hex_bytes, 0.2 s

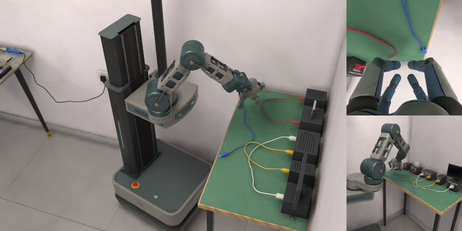R 327 1304 1585, 35 72 60, -35 -49 80, 32, tips 0 -26 158, 26 0 158, 0 26 157, -26 0 157. Camera 1401, -4 67 74, 100 6 0

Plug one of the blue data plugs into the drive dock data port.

90C92488A6AA922630CBD800800800800800800800800800800800800
